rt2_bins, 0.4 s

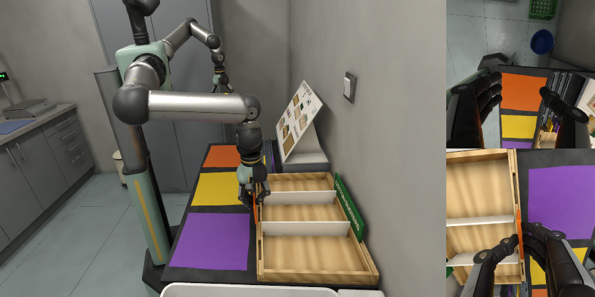R 360 -581 158, 2 1 -100, -96 26 -1, 1, tips 0 -10 144, 23 9 147, 0 9 147, -23 9 147. L 401 233 272, 0 0 -100, 96 -27 0, 65, tips 0 42 145, 23 -40 147, 0 -40 147, -23 -40 147. Base. Camera 216 -1206 682, 9 89 -45, 98 -16 -11

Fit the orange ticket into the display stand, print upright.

0 116 73 104 130 134 128 255 128 128 128 128 128 128 128 128 128 128 128 128 128 128 128 128 128 128 125 128 128 128 128 128 128 128 128 128 128 128 128 128 128 128
